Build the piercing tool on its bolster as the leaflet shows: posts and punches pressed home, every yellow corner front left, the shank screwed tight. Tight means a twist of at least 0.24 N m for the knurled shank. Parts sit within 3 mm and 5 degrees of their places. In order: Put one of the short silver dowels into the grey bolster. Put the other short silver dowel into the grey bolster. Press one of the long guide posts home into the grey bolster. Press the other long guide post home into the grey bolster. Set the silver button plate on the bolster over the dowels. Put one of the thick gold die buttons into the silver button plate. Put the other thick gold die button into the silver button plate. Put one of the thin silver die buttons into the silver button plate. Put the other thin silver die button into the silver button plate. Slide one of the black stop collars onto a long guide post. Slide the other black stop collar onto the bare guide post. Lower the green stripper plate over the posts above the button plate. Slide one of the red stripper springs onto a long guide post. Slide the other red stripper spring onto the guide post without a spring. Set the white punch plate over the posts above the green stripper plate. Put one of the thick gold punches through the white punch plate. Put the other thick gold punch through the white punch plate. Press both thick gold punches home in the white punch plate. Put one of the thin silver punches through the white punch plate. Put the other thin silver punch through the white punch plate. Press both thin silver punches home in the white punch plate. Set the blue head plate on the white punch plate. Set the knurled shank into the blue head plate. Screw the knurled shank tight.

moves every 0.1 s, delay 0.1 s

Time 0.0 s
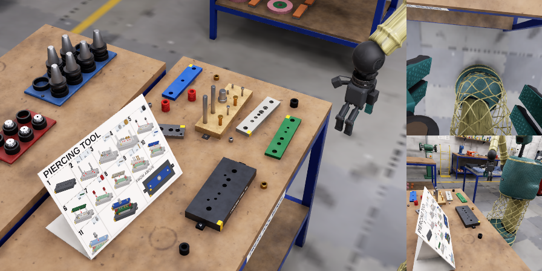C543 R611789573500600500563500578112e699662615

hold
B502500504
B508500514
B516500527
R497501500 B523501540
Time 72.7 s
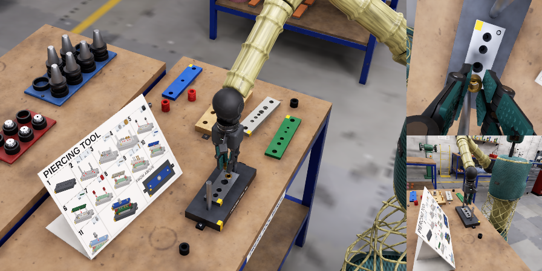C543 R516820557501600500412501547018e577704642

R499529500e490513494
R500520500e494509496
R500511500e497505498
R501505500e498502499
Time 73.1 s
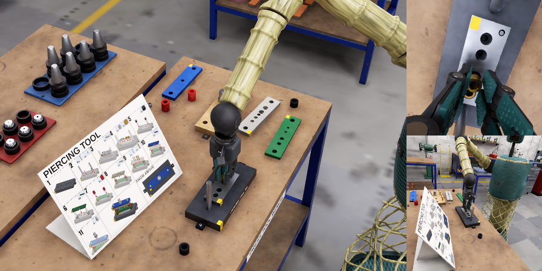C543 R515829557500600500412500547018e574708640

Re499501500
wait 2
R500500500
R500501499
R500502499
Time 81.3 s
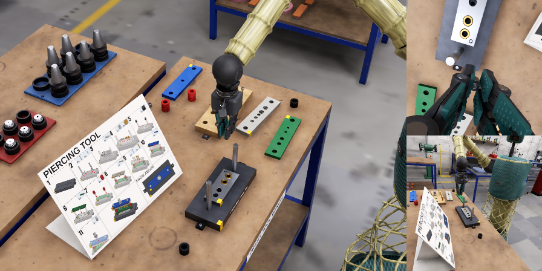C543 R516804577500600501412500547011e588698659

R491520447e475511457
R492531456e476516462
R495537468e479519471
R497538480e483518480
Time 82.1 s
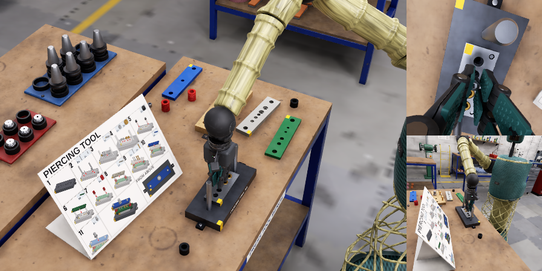C543 R511827548501600500412500547011e571710633

R500507500
hold
hold
hold
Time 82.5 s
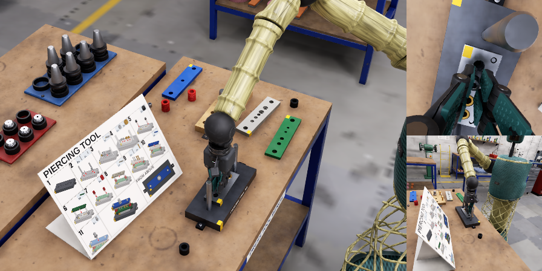C543 R511830548500600500412500547011e570711632

hold
hold
hold
R501500501
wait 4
R500501500
R500502500
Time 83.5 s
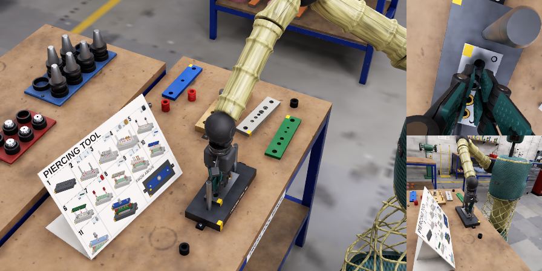C543 R511830548500600500412500547011e570711632

R500503500
R500504500
R500504500
R500504500
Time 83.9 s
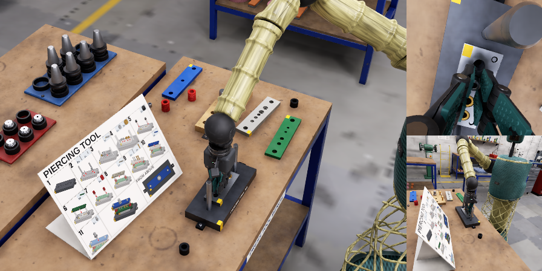C543 R511831548500600500412500547011e570712632

R500504500
R500503500
R500503500
hold
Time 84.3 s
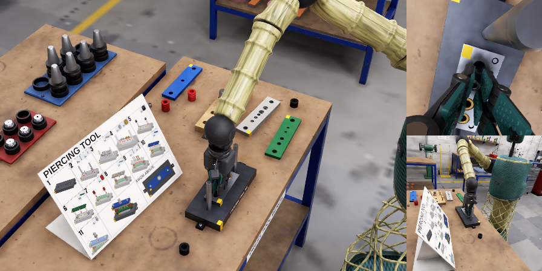C543 R511833548500600500412500547011e569712632

hold
hold
R500500500500500500540
R500500500500500500540
R500500500500500500540
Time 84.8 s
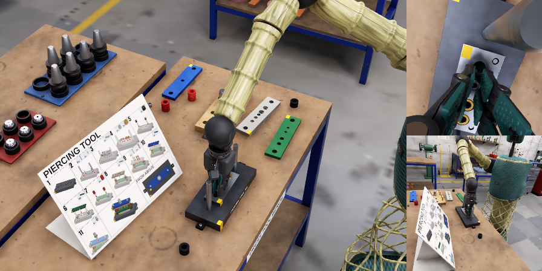C543 R511833548500600500412500547014e569713632

R500501500500500500534
hold
hold
R500496500
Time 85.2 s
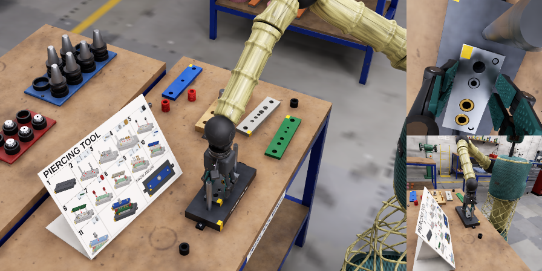C543 R511833548500600500412500547056e569713632

R500491501
R497484506500502500500
R492476515500505500500e508490513
R484472528500509500500e510490521
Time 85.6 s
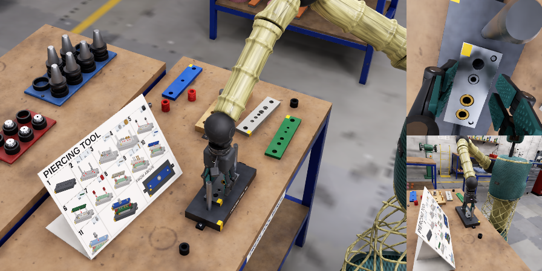C543 R510828550500600500413500548056e571710635

R478474541500513500500e511492525
R474479549500516500500e511495526
R471482552501517500500e509498525
R471485553501517500500e508500523
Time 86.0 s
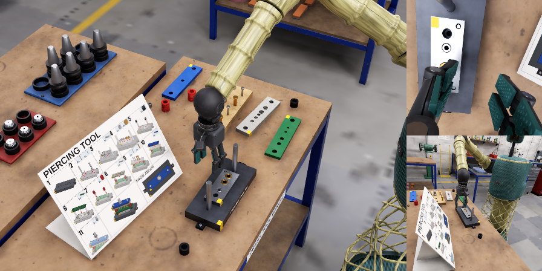C543 R501819566500600500422500563056e575707643

R471489554500517500500e506502521
R471492554500517500500e505504519
R470493554501517500500e503506517
R471495554501517500500e501509515
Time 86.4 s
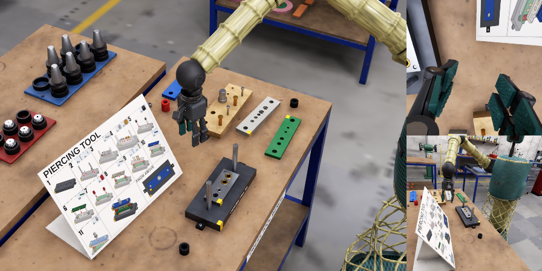C543 R489813589500600499441501581056e578708653

R470496555501518501500e500509513
R471498554501518501500e499511511
R471500554501517500500e496514508
R470502553501517500500e494518507
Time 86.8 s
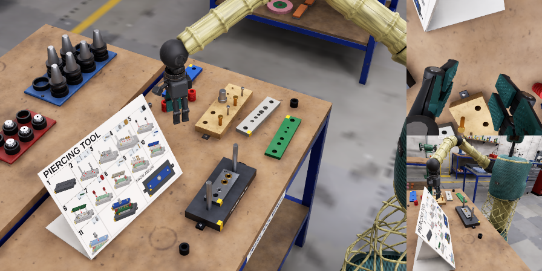C543 R474812616500600500468500595056e577715660

R470504554501517501500
R471507554501517501500
R471509553501517501500
R473514548500516501500
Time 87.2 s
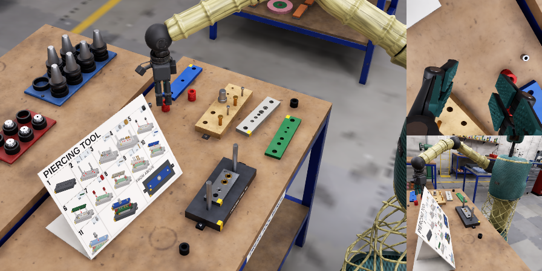C543 R461814640501600500493500600056e573725662

R477518541500514500500
R482520532501511500500
R488522520501507501500e492525500
R494520510501503501500
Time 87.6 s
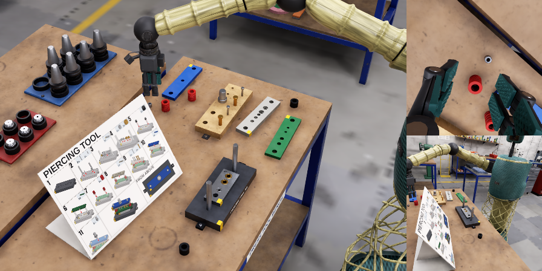C543 R452821657501600499512501599056e568738661

R498515503
R500508499
hold
hold
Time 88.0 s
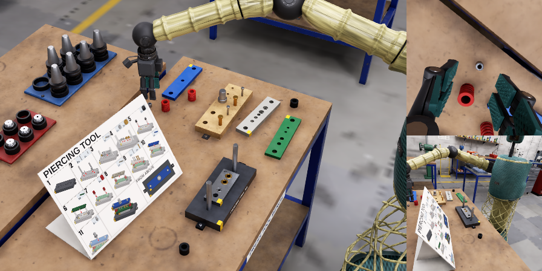C543 R451827658501600500514500599056e567740661

R500500500
hold
R499503500500500500483
R499507501
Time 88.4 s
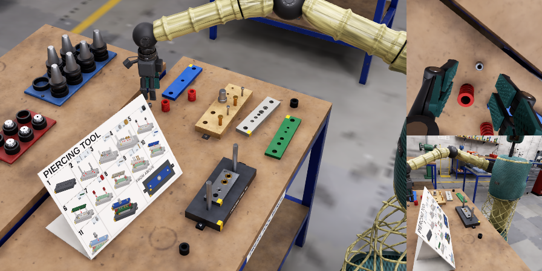C543 R451827658500600500513500599056e567740661

R497515504
R494523507
R495527506
R497524503
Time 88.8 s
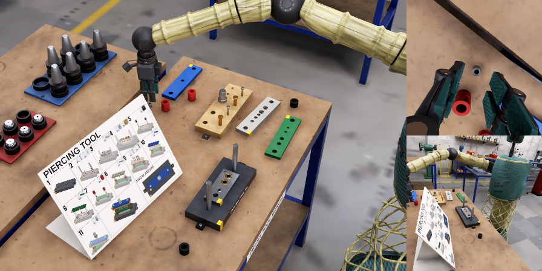C543 R449833660501600500513500599039e565746660

R500516500
R501510499
R501505499
hold
